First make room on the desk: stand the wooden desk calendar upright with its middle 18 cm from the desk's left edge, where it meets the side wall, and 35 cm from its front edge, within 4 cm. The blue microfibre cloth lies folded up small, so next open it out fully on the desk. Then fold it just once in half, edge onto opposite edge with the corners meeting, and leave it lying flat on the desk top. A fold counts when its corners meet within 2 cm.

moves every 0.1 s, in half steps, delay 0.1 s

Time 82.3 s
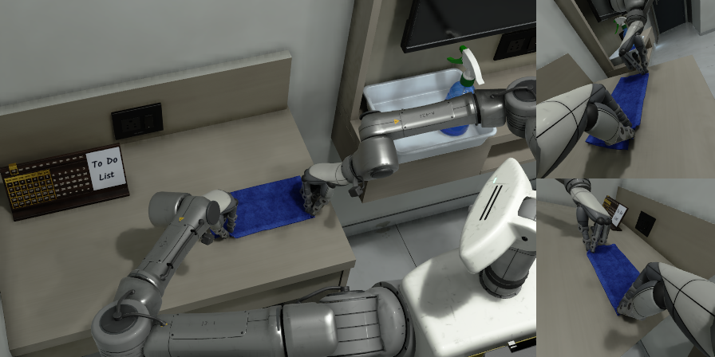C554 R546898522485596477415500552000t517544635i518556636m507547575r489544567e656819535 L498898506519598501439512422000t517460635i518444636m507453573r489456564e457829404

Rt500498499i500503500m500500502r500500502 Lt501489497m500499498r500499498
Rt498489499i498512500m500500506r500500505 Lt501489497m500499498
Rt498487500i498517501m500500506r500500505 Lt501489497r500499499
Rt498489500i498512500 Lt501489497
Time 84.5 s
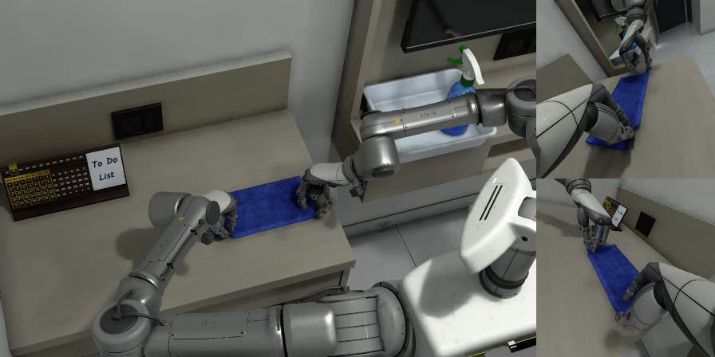C554 R546897522485596477415500552012t515531634i516570635m507547580r489544571e656819535 L498898506519598501439512422000t517460635i518444636m507452570r489454562e457829404

R506502496504504506500
R506504496504502508500
R502504498504500506500 Lt501489497
R498500500 Lt501489497
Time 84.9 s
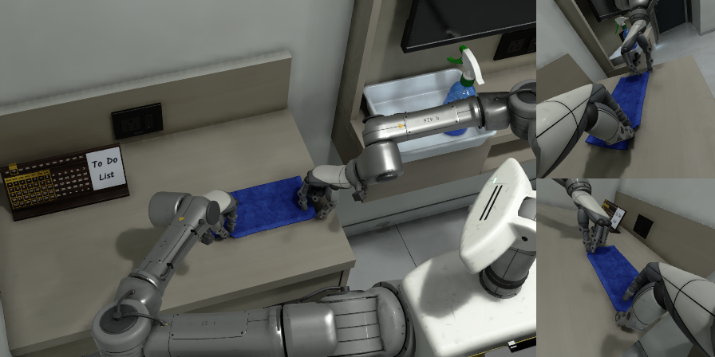C554 R547898521481596479416495553012t515531634i516570635m507547580r489544571e658821535 L498898506519598501439512422000t517460636i518444636m507452570r489454562e457829404

R496498500 Lt501489496
R498498502 Lt501489496
Lt501489497
R502498500
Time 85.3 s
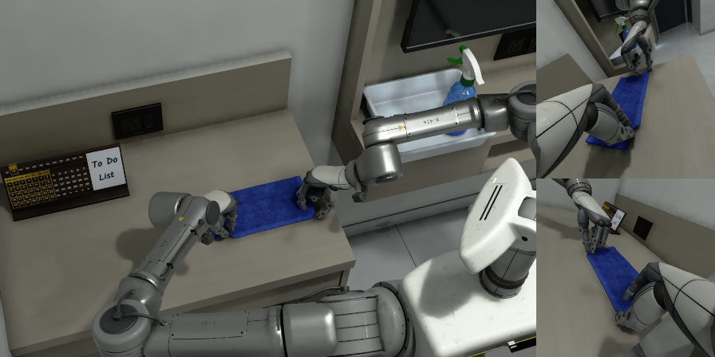C554 R546898521480596480416494553012t515531634i516570635m507547580r489544571e658822535 L498898506519598501439512422000t517460635i518444636m507452570r489454562e457829404

hold
Lt501489497
Lt501489497
R500496498 Lt501489497
R500492498498500498500 Lt501489497
R500490500 Lt501489496
